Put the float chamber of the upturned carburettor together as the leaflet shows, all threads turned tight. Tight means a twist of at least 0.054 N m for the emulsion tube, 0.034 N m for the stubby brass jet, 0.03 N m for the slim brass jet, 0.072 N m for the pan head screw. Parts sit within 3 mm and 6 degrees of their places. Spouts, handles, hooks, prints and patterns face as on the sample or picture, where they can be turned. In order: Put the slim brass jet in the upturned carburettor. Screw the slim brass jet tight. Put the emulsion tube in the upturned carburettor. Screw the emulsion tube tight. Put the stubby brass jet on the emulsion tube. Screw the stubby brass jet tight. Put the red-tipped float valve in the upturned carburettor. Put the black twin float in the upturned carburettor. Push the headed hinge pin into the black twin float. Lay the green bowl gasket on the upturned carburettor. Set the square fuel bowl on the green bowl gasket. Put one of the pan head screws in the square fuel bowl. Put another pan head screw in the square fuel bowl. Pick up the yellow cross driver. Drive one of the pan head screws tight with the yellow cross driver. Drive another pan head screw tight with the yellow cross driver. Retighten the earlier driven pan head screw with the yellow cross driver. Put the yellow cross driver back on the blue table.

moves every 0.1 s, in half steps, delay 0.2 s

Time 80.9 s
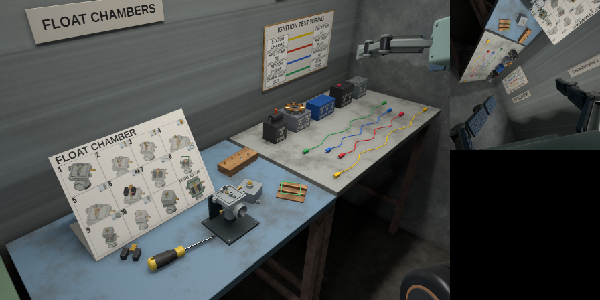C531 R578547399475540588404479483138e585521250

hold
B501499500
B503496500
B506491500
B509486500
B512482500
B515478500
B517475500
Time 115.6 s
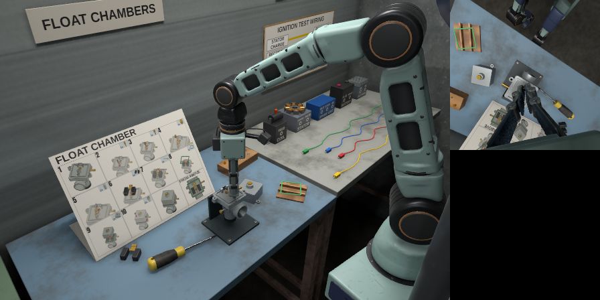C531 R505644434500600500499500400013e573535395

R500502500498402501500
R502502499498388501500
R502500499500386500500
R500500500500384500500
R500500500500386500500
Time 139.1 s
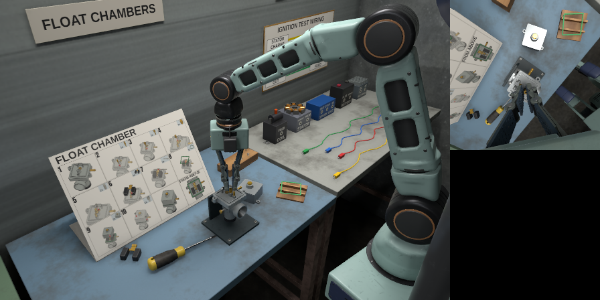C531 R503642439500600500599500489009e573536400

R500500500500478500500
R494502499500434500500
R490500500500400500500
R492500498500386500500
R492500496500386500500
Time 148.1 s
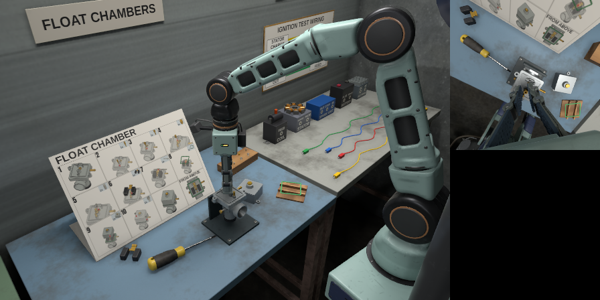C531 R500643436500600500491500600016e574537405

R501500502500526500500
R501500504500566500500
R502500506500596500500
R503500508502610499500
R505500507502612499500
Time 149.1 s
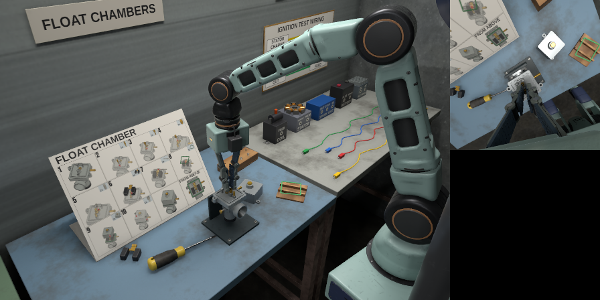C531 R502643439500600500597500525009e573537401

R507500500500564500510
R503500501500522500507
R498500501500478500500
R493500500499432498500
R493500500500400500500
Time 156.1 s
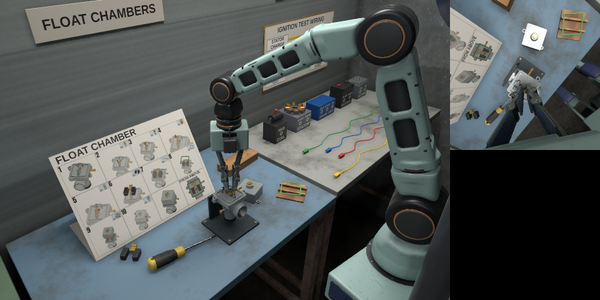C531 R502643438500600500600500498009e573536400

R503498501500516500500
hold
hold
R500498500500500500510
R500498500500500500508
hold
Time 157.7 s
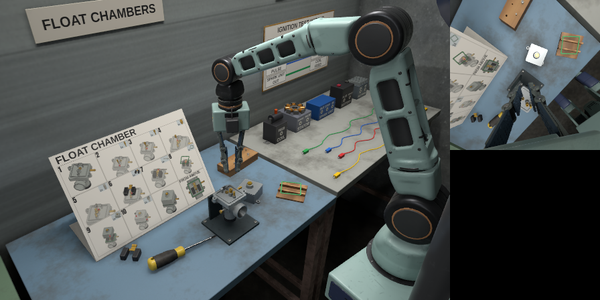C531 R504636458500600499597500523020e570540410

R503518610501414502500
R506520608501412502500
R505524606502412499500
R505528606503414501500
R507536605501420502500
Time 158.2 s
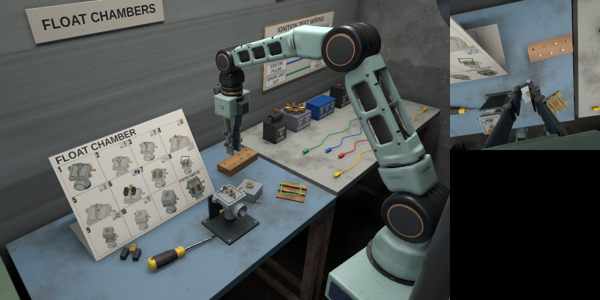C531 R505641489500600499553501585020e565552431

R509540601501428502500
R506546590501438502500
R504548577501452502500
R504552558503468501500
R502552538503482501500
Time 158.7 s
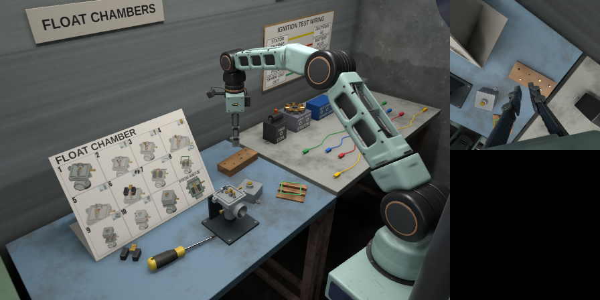C531 R507651515500600499488501599020e562573450

R499542516
R501530504
R500514500
R500504500
hold
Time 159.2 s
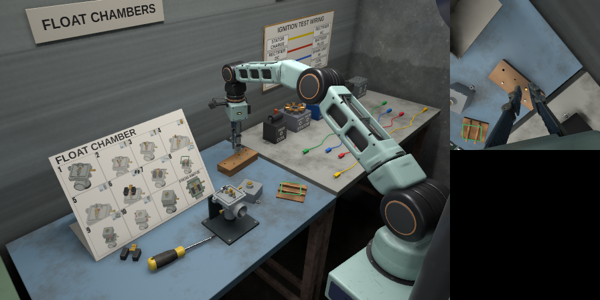C531 R508663522500600500476500597020e561580454

hold
R501510502
R503520501
R503522501
R500514500
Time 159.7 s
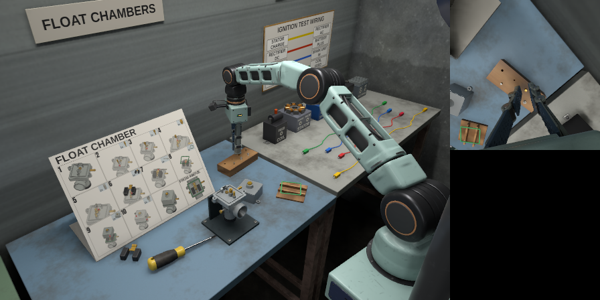C531 R508665523500600500476500597020e561580454

R500508500
hold
hold
R500498500500498500480
hold
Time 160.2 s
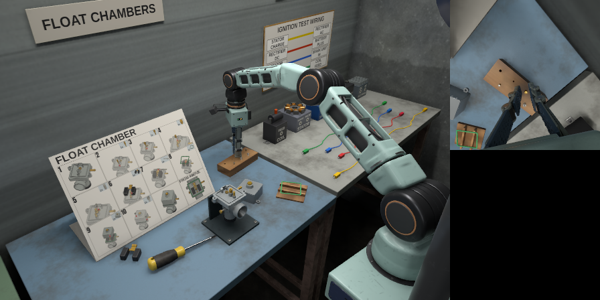C531 R508667523500600500477500597020e561581454

R500500500
hold
hold
hold
hold
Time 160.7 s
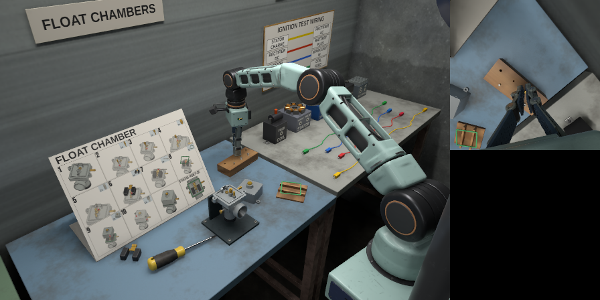C531 R508667523500600500476500597006e561581454

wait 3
R500502500
hold
hold
R501482497500496500500
R500460493500490500500
R498436470500476500500
R497426443500460500500
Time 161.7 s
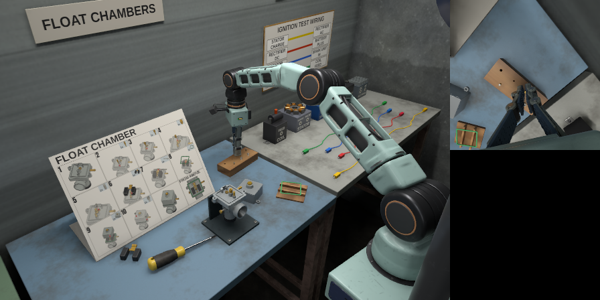C531 R508664522500600500473500596006e562578454

R495424416500444500500
R494434400497432499500
R494446390497422499500
R497452386497418499500
R496458384499414498500
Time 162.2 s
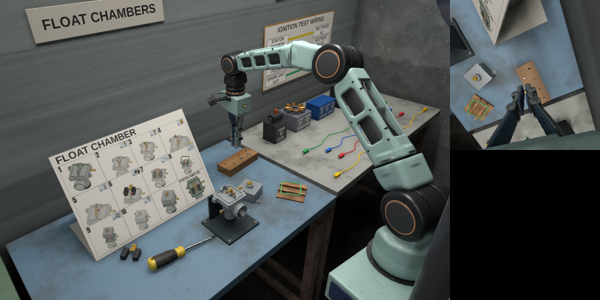C531 R507646502499600501431499573006e570557440

R496464384499414498500
R497468383497414499500
R498472385497416499500
R496478384497420499500
R493482384497426499500
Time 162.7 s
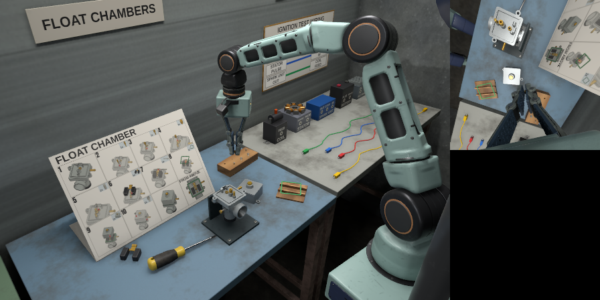C531 R506636470499600501400499500006e579542423

R493488388497438499500
R494496400499452498500
R495508419497468499500
R494520439497482499500
R496528466
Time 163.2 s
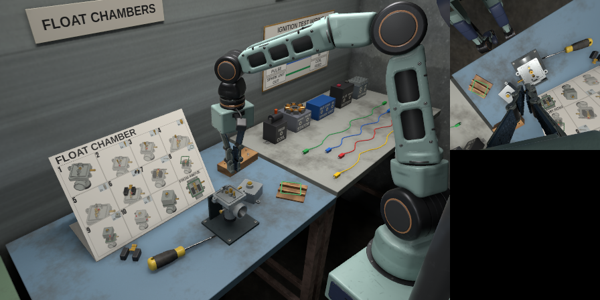C531 R504633441500600501417501445006e583536411

R498528489
R500518500
hold
hold
hold
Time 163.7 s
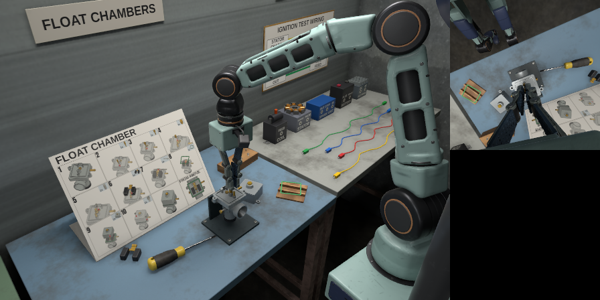C531 R504639435500600500419500441006e582537411

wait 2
R499502503
R499504503
R498506501
R500508500
R500510500
R500508500
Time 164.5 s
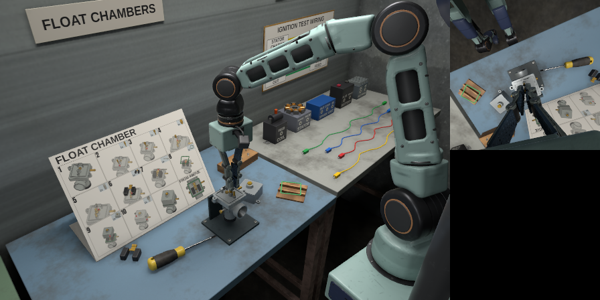C531 R504640435500600500419500441006e582537412

R500500500
hold
hold
hold
hold
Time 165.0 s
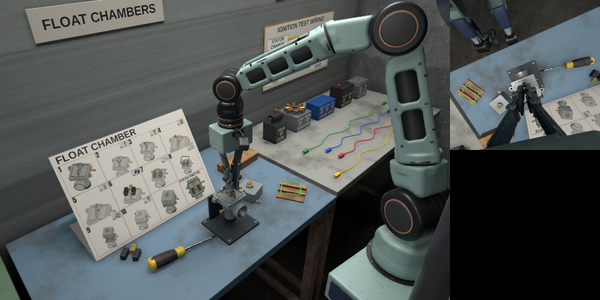C531 R504640435500600500419500441006e582537412

hold
R497500499500546500500
R493500497500594500500
R492500498500612500500
R493500500500612500500
R492500503500612500500
R492500503502612499500
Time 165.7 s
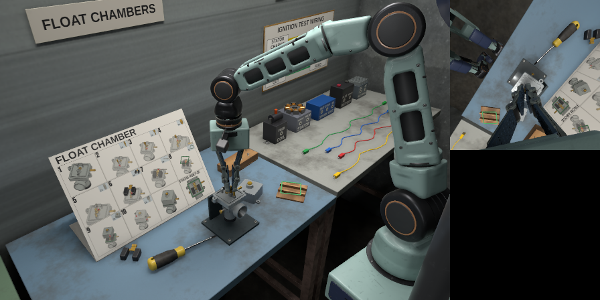C531 R502640434500600500401500514006e579537409

R493500505502612499500
R495500506500614500500
R496500508500612500500
R497500509502612499500
R498500508502614499500
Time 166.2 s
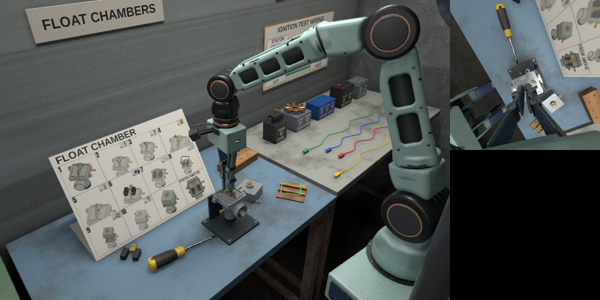C531 R500640436500600499464501593006e576537407

R501500509502614499500
R503500508502612499500
R503500508502612499500
R505500507502610499500
R506500505502612499500
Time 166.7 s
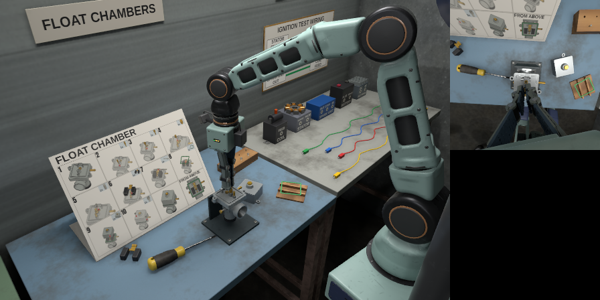C531 R501640438500600500564500577006e574537404

R508500504502612499500
R509500503502614499500
R508500502500612500500
R509500499500614500500
R508500497501612497500
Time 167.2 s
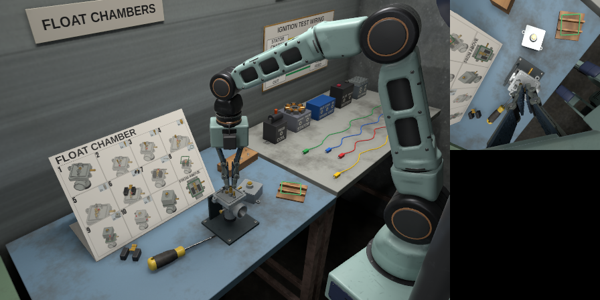C531 R503640439499600500598501481006e575536401

R507500495501612497500
R507500495500612500500
R505500494500610500500
R504500495501592497500
R502500496499566498510
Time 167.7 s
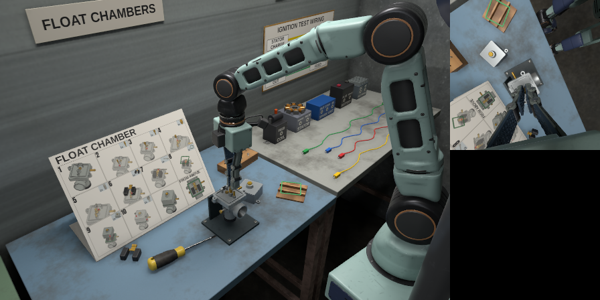C531 R504641437499600500532500405006e575535398

R502500499500524500509
R499500503500478500500
R498500504500432500500
R496500505500400500500
R496500505500390500500
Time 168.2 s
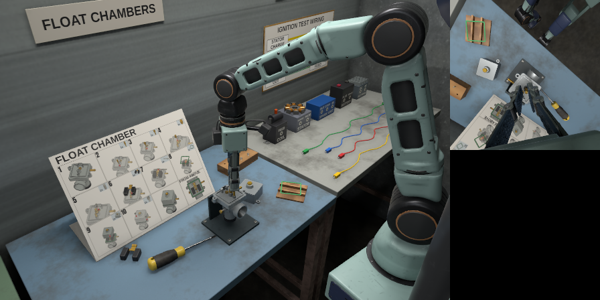C531 R504640437500600500529500404015e575535398

R492500503499386498500
R491500501499386498500
R492500498498386501500
R495500496498386501500
R497500495500386500500
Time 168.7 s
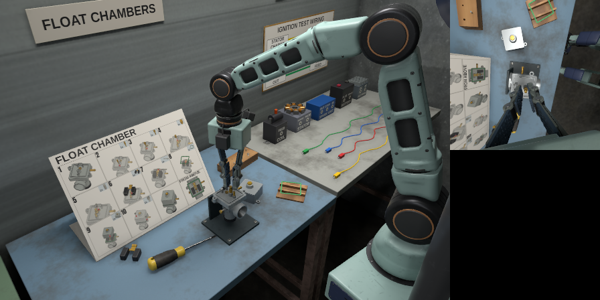C531 R503640438500600500598500479015e574536401

R499500496500386500500
R502500496498386501500
R501500497498386501500
R499500498500386500500
R500500500500384500500
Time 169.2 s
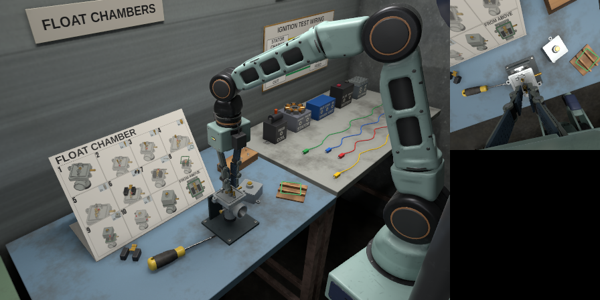C531 R502640437500600500565500576015e576536403

R502500499500386500500e509502516
R502500499500386500500
R500500500500386500500
R500502500498386501500
R500502500497386499500
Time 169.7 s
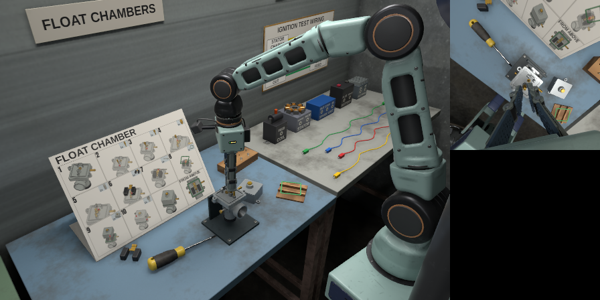C531 R502640437500600500463500593015e577536406

R500500500500386500500
R498498501500386500500
R500500500500386500500
R500500500498384501500
R500500500500384500500
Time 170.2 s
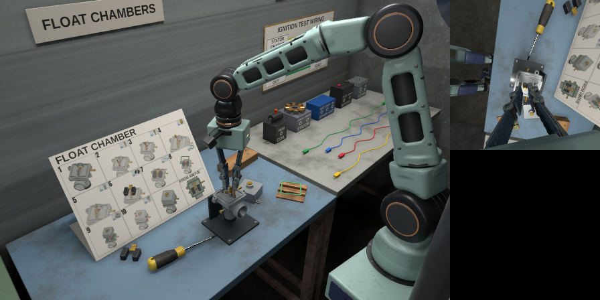C531 R502640437500600500401500511015e579537410

R500500500500388500500
R500500500500386500500
R500500500498392501500
R500500500498434501500
R500500500500476500500
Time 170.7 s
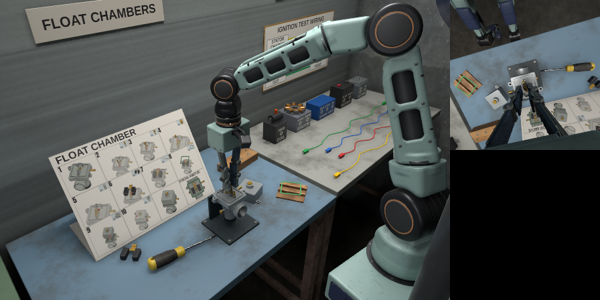C531 R502640437500600500442500419015e581538414

hold
hold
R501500502500516500485
R500500500500536500500
R500500500500566500500
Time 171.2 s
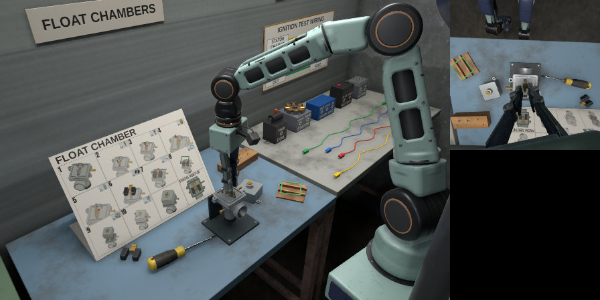C531 R502640437500600500447500415015e581538415

R500500500500594500500
R500500500502606499500
R500500500502610499500
R500500500500610500500
R500500500500610500500
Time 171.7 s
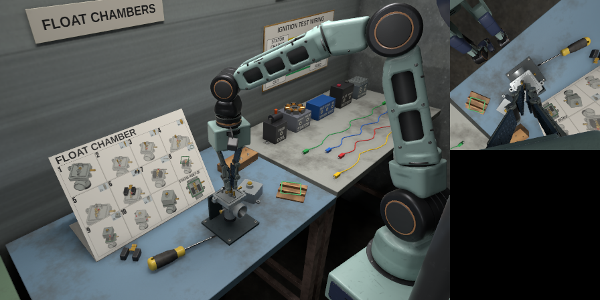C531 R502641437500600500401500483006e579537410

R500500500502610499500
R500500500502610499500
R500500500500610500500
R500500500500610500500
R500500500502610499500
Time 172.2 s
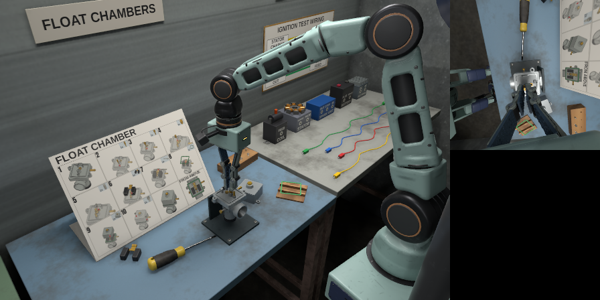C531 R502641437500600500435500576006e578536407

R500500500502610499500
R500500500500610500500
R500500500500610500500
R500500500500610500500
R500500500500610500500
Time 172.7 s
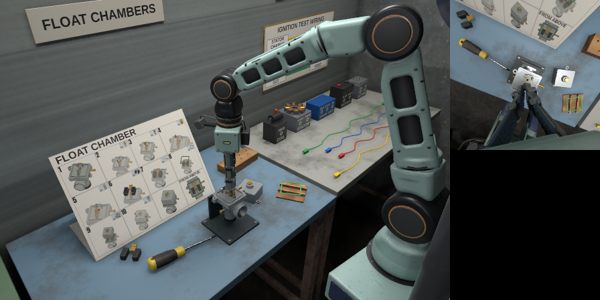C531 R502641436500600500533500595006e576536403

R500500500499610498500
R500500500499610498500
R500500500502610499500
R500500500502610499500
R501500502500610500500
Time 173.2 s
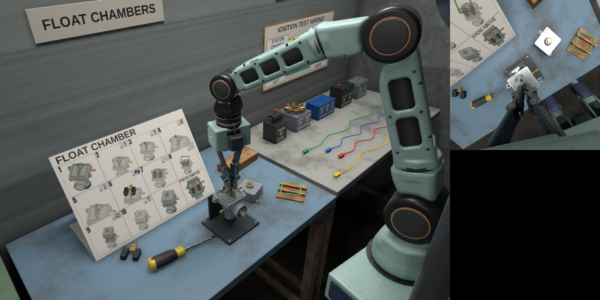C531 R502641436500600500598500520006e575536401

R501500502500610500500
R500500500502610499500
R500500500502610499500
R501500502500610500500
R501500502500606500500
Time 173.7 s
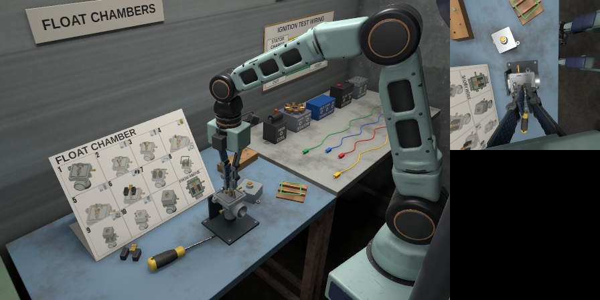C531 R502641436500600500566500425006e574536399

R500500500502588499500
R500500500502564499510
R501500502500522500509
R500500500500478500500
R500500500500434500500
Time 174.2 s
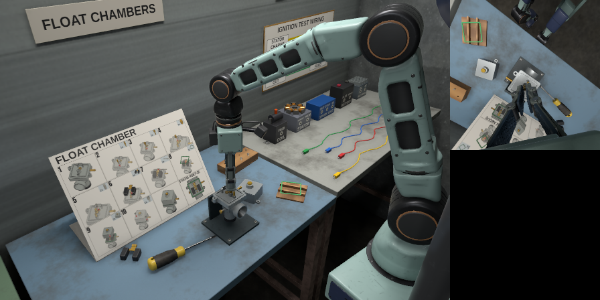C531 R502641437500600500506500400016e573536397

R500500500500400500500
R500500500499388498500
R500500500499388498500
R500500500498386501500
R500500500498386501500
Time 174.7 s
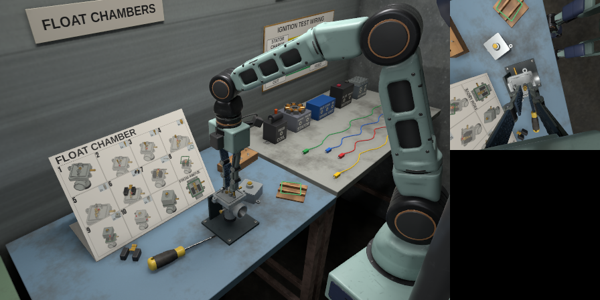C531 R502641437501600500580500440015e574536399

R500500500500384500500
R499500498500386500500
R500500500500386500500
R500500500500384500500
R500500500497384499500
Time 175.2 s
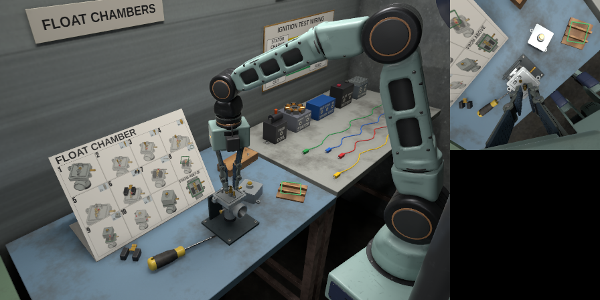C531 R502641437500600500591500542015e575536401

R500500500497386499500
R501500502500386500500e509502516
R500500500501386502500
R500500500500386500500
R499500498500384500500
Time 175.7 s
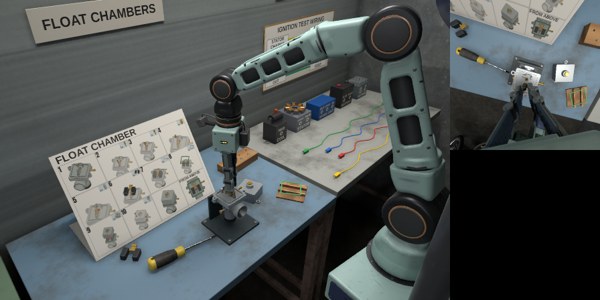C531 R502641437500600500506500600015e577536405

R500500500498386501500
R501500502500386500500
R500500500500386500500
R499500498500384500500
R500500500500386500500
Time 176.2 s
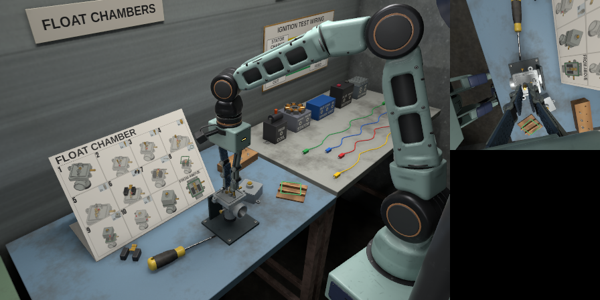C531 R502641436500600500414500552015e578537408

R500500500500386500500
R500500500500386500500
R500500500499384498500
R500500500499386498500
R500500500498394501500
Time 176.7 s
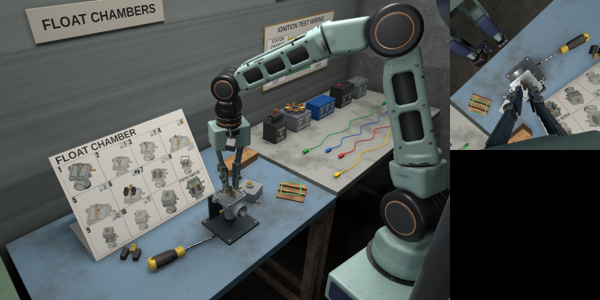C531 R502641437500600500414500449015e580538412

R500500500498434501500
R500500500500476500500
R500500500500496500500
R500500500
hold
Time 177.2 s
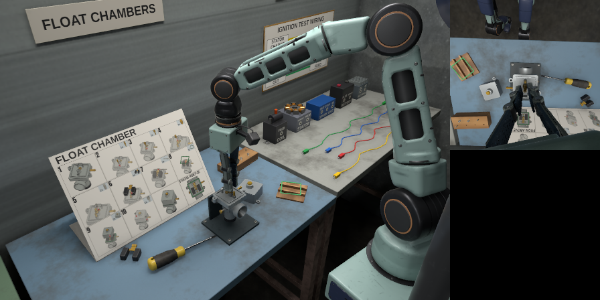C531 R502641437500600500451500413015e581538415

R500500500500504500485
R500500500500516500500
R500500500500532500500
R500500500500564500500
R500500500502594499500
